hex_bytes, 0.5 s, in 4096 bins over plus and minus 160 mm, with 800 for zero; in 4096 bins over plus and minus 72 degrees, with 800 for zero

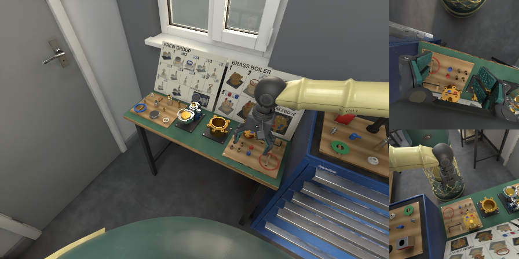R 211 545 425, 0 100 0, -86 0 50, 97. Camera 1472, 0 74 67, 100 0 0

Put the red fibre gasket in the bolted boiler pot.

45E531AED7FC80C80A228
